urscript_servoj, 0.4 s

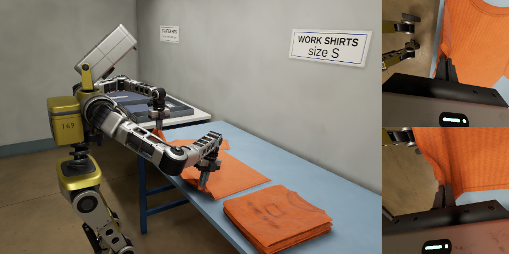R joints 53 54 -61 89 -104 99 -60, 416 -326 70, -23 0 -97, 97 0 -23, 4. L joints 90 40 -94 107 89 -86 -23, 422 141 167, 0 0 -100, 100 0 0, 4. Torso joints 443. Base. Camera -183 -1213 724, 48 81 -34, 86 -51 2
servoj([0.9228, 0.9472, -1.0570, 1.5615, -1.8139, 1.7317, -1.0406]) # right
rq_move(246) # right
servoj([1.5730, 0.6969, -1.6451, 1.8635, 1.5546, -1.4998, -0.4027]) # left
rq_move(247) # left
set_torso([0.443])
set_base([0.000, 0.000, 0.0000])

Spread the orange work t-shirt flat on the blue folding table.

servoj([0.9680, 0.8536, -1.0698, 1.4023, -1.8263, 1.7870, -0.9502]) # right
rq_move(252) # right
servoj([1.5613, 0.5944, -1.6661, 1.5988, 1.5570, -1.4698, -0.5166]) # left
rq_move(253) # left
set_base([0.000, 0.000, -0.0002])
